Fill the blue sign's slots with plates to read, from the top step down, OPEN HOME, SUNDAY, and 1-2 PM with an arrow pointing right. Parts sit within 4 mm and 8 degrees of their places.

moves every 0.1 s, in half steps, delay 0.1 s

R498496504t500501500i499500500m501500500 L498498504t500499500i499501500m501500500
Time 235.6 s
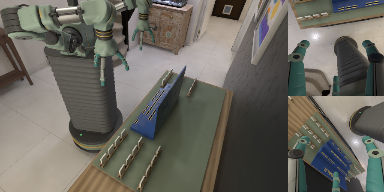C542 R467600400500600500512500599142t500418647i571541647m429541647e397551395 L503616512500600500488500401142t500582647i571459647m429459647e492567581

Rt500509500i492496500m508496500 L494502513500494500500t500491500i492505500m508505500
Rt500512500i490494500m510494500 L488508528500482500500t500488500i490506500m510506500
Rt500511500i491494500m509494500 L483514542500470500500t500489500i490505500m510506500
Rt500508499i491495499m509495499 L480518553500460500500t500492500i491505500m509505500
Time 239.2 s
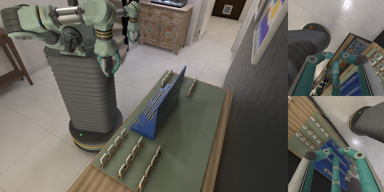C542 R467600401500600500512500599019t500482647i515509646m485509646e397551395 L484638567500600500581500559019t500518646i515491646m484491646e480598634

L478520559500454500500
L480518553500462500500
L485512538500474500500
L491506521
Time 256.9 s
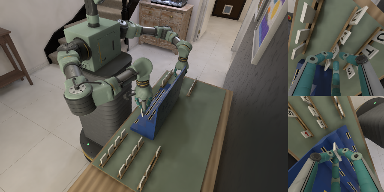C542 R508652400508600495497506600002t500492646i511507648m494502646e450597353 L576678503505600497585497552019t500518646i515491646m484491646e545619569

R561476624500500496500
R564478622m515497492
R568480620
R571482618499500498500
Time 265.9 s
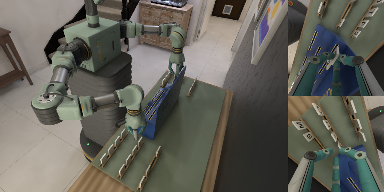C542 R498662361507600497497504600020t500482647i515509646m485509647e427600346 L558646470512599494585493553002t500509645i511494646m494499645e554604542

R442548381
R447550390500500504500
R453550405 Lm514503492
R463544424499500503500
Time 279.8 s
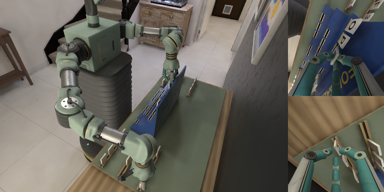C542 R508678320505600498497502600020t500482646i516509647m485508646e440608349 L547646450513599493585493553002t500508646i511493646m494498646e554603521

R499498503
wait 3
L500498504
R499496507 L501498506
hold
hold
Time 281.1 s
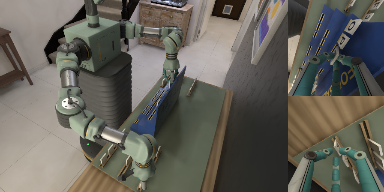C542 R508679321505600498497502600020t500482646i516509647m485508646e441608350 L548646450513599493585493553002t500508646i511493646m494497646e554603522

R497500504 L497504504
R497504504 L499508503502502499500
R497510504 L499512503
R497512504 L499512503
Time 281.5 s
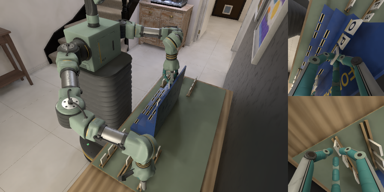C542 R508679321505600498497502600020t500482646i516509647m485508646e441609350 L548647450513599494585492552002t500508646i511493646m494497646e554604522

R499512503 L499512503499500498500
R499512503 L501510502498500496500
R499510503 L503510501496500493500
R497510504 L503508501494500489500
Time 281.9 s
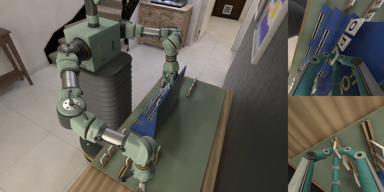C542 R508682321505600498497502600020t500482646i516509647m485508646e441610350 L548649450514599493585491552002t500508646i511493646m494497646e554605522

R497508504 L504508500493500488500i482512488
L504508500493500488500
L504506500
L503504501497500495500
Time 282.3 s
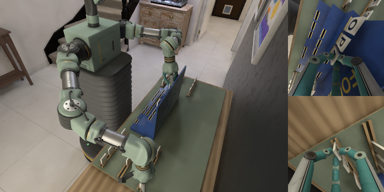C542 R508684321505600498497502600020t500482646i516509647m485508646e441611350 L549651450520597490584488552002t500508646i511493646m494497646e554606522

hold
Li483510490m515508490
hold
hold
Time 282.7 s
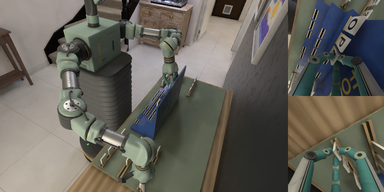C542 R508684321505600498497502600020t500482646i516509647m485508646e441611350 L549652449521597490584487552002t500508646i511494646m494498646e554607523

Rt500504500i495497500m504498500 Lt500490494i485509491m513506491
Lt500498498i492504496m504501496
Rt500504500 Lt500507500i501499500m494495500
Rt500504500i495497499m504498500 Lt500509501i504498501m491493501
Rt500505500i499500499m504498500 Lt500510501i505497501m491492502
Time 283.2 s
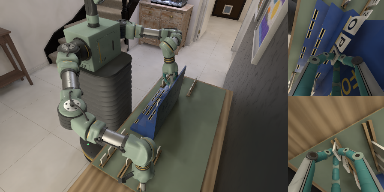C542 R508684321505600498497502600012t500486646i512507647m488507646e441611350 L549652449521597490584487552005t500510646i512493646m492498645e554607523

Rt500499500m504498500 Lm493494501
Rm505498500 Lt500502500i502499500m497498500
Rt500498500i499499500m505498500 L497496504t500499500m500500499
Rt500501499i498499499m502499499 Lm501501500
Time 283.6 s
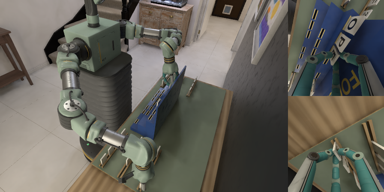C542 R508684321505600498497502600009t500487647i512507647m491505647e441611350 L549652449522597489584487552022t500519647i516491647m483490647e554607523

Rt500507497i492496496m507496495
Rt500511495i486492492m513493491
Rt500513494i483491490m516492489
R499490503t500510495m514494491 L499490503
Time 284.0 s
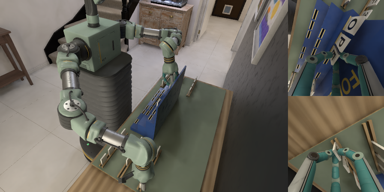C542 R508684321505600498497502600004t500490645i512506646m493502645e441611350 L549651450522597489584487552020t500518647i516491647m484491647e554607523

R500478504i484491490 L498476505
R498460508 L500460513
R495442516 L503446530
R485426535 L509448559501500502500
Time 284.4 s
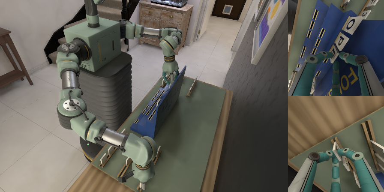C542 R508682321505600498497502600002t500491645i511506646m494502645e441610350 L549649450522597489584487552020t500518647i516491647m484491647e554605523

R475418563499502498500 L520458592500500504500
R469416590 L532476617501500506500
R468420608498500496500 L543494629504500507500
R472426620498500496500 L548508631504500507500
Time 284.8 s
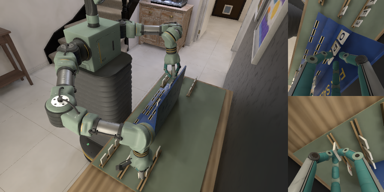C542 R505670328506600497498503600002t500491645i511506646m494502645e433603347 L552642461520597490584488552020t500518647i516491647m484491647e555600535

R480430622 L555522627505500509500
R488432625498500496500 L560530622505498509500
R498434626 L563540621505498509500
R505438627498500496500 L564548618505498509500
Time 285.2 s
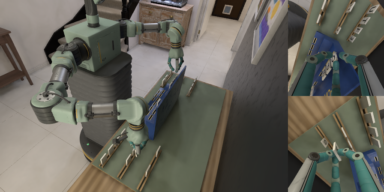C542 R502659347508600496498504600002t500491645i511506646m494502645e427599346 L560645482515598492585491552020t500518647i516491647m484491647e551602555

R512440628 L565554615505500509500
R520446630498500496500 L566562610505500509500
R528452631 L566566605504500507500
R537462630498500496500 L567570602504500507500
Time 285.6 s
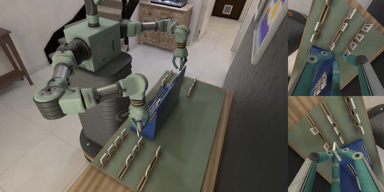C542 R504649368510599494498506600002t500491645i511506646m494502645e432594347 L571653500510599494585494552020t500518647i516491647m484491647e546606571

R543472629i484490490 L566572601503500505500
R548482622501500497500e603484542 L563572595503500505500
R551492611501500497500 L558570587505498504500
R550502589t500509495 L548564572
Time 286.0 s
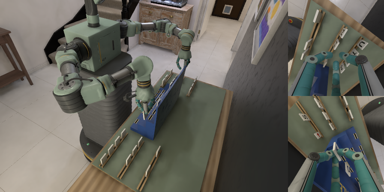C542 R510644389511599493498507600002t500491645i511506646m494501645e446591352 L582665517506600496585497552020t500518647i516491647m484491647e541610579

R546510564m513495492 L536554553
R537512539 L521542534
R526510518 L510528519
R515508506 L503518510
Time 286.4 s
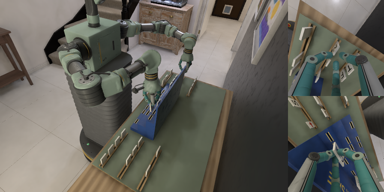C542 R519645401512599493498507600002t500491645i511506646m494502645e459591358 L589675527504600497585498553020t500518647i516491647m484491647e539613581

R508504498 L499510503500500500500
R504502498
hold
hold
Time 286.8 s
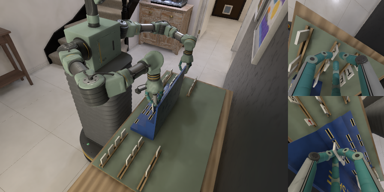C542 R521646402512599494498507600002t500491645i511506646m494502645e461592360 L590678528504600498585498553020t500518647i516491647m484491647e539614582

hold
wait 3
R495498496 L496496497
R495500496 L495496496
hold
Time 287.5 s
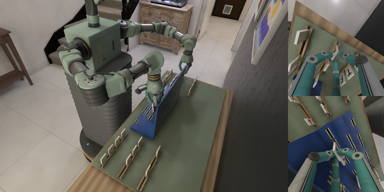C542 R521647402512599494498507600002t500491645i511506646m494502645e461592360 L590678528504600497585498553020t500518647i516491647m484491647e539614581

hold
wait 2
R497500499498498501500 L497500499
R497502499496496502500 L498504496
R497506499495496503500 L498508496500502500500
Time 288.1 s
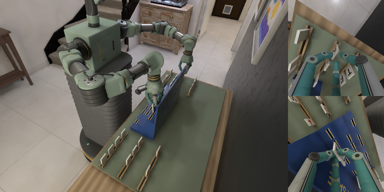C542 R521647401512599493498507600002t500491645i511506646m494502645e460592359 L590678528504600497585498553020t500518647i516491647m484491647e539614581

R497508499 L498510496
R497510499497498499500 L496512497
R498510496498498496500 L496512497
R498510496497500495500 L496512497
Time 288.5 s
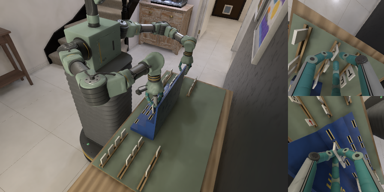C542 R521648401511599491496509600002t500491645i511506646m494502645e462592360 L590680527504600497585498552020t500518647i516491647m484491647e539615581

R500510496495500491500 L497512499
R501508497494500489500 L497512499
R503508496493500488500 L497510499
R503506496493500488500 L497506499
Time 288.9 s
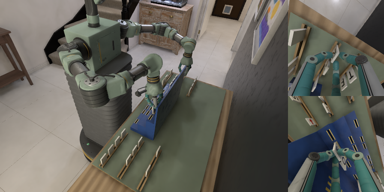C542 R522650401515598489496511599002t500491645i511506646m494502645e461593360 L590683527504600497585498552020t500518647i516491647m484491647e539616580

R503504496494500489500
R502502499
Rt500510494i485490490m513496492
Rt500509495i484491491m514494491
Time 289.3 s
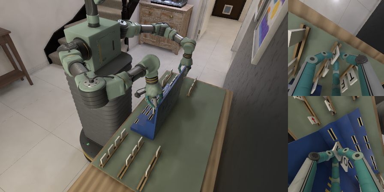C542 R522651400520597486497515599003t500491645i511506646m494501645e460594359 L590684527504600497585498552020t500518647i516491647m484491647e539617580

R497498499
hold
Lt500496500i497502500m503502500
Rt500506497i488494494m509497494 Lt500495500i495503500m504502500
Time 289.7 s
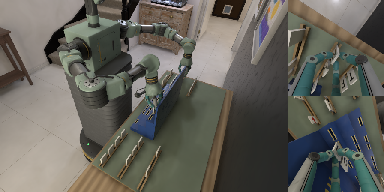C542 R523652400520597486497515599003t500491645i511506646m494501645e460594359 L590684527504600497585498552020t500518647i516491647m484491647e539617580

Rt500498500i497499498m499503499 Lt500495500m504503500
Rt500492501i503502500m492507501 Lt500495500i495503500m505503500
Rt500491502i504503501m491508502 Lt500495500i495503500m505503500
Rt500492502i504503501m491508502 Lt500499500i499501500m505503500
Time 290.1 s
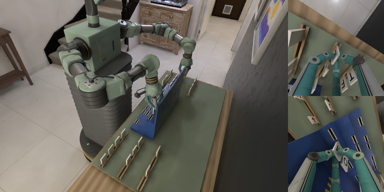C542 R523652400520597486497515599007t500488645i512507646m491503645e460594359 L590684527504600497585498552010t500513647i512493647m488494647e539617580

Rt500497501i503502501m495504501 Li500500499m506503500
Ri501501500m499501500 Lt500501499m506503499
Lt500493497i490505495m506502496
Rm501499500 Lt500489495i484509492m511506492
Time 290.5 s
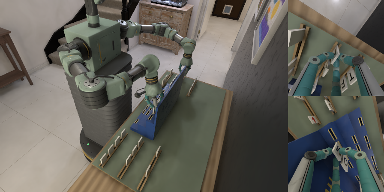C542 R523652400520597486497515599022t500481647i516509647m484510647e460594359 L590684527504600497585498552007t500512647i513493648m492497648e539617580

R497496499 L496496500t500485493i479512488m516508488
R496484500 L496484500
R493468499 L497470499t500488494
R479456495 L494448497m515507490
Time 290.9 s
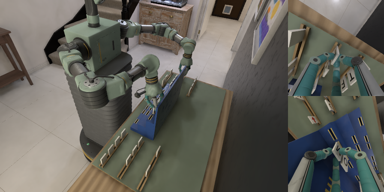C542 R523651400520597486497515599021t500481647i516509646m484509647e460594359 L590684527504600497585498552002t500508646i511493647m494498646e539617580

R461456491501500502500 L486428492499500498500
R433476477505500504500 L467406481
R408504465506502506500 L449394469
R391532450507502508500 L431394449501500497500
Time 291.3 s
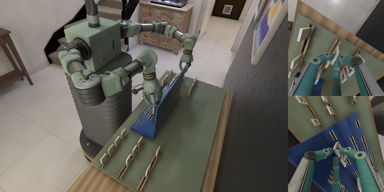C542 R518645399520597486497514599020t500481647i516509646m484509647e456590357 L588674526505600497585498552002t500508646i510493647m494498646e539613582

R388554440507502510500 L422404431499500498500i482513488m515505491
R390566432508500511500 L417422413498500496500
R396576429509500513500 L417438402
R401578426509502513500 L417454393498500496500
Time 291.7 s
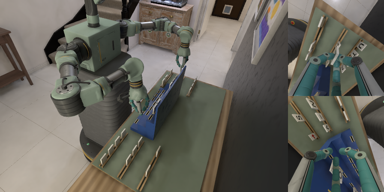C542 R501652390515598490497510599020t500481647i516509646m484509647e440596349 L577659516506600497585496552002t500508646i510493647m494498646e540607581

R403580425509502513500 L417462386
R410578426507502510500 L420468382498500496500
R415574432507502508500 L422472381498500496500
R431566444504500507500 L425474379498500496500
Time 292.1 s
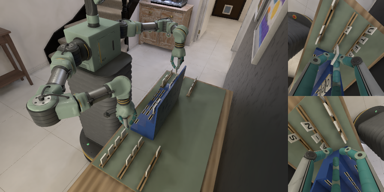C542 R485665379508600496497505600020t500481647i516509646m484509647e420603345 L564652498508600496585495552002t500508646i510493647m494498646e547606569

R449556460 L427478378498500496500
R468544474 L431480376
R482530487 L434482374496500497500
R491518496 L438482372
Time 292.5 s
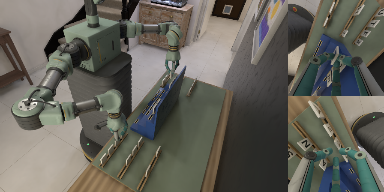C542 R476676371505600498497503600020t500481647i516509646m484509647e409607345 L552649478511599495585493552002t500508646i510493647m494498646e553605550

R496510500 L442482372496500497500i481514487m515504491
L451484376
L461488382
L476494401499500498500
